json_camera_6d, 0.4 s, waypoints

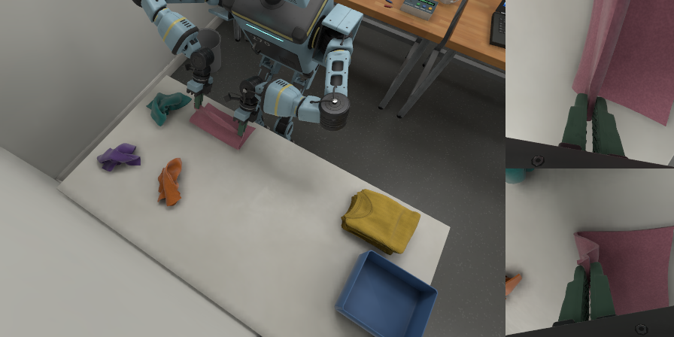R -232 -271 1230, -20 69 70, 48 -55 68, 4. L -47 -152 1193, -21 69 69, 48 -54 69, 8. Base. Camera 1898, 1 -41 -91
{"right": {"position": [-0.232, -0.271, 1.230], "rotation": [-0.852, -0.475, 0.218, 0.481, -0.549, 0.683], "gripper": 0.004}, "left": {"position": [-0.047, -0.152, 1.193], "rotation": [-0.852, -0.478, 0.214, 0.478, -0.541, 0.692], "gripper": 0.008}, "base": [0.000, 0.000, 0.000]}

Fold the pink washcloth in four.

{"right": {"position": [-0.218, -0.286, 1.260], "rotation": [-0.853, -0.476, 0.214, 0.456, -0.481, 0.749], "gripper": 0.000}, "left": {"position": [-0.032, -0.163, 1.216], "rotation": [-0.851, -0.476, 0.221, 0.460, -0.475, 0.750], "gripper": 0.004}, "base": [0.000, 0.000, 0.000]}
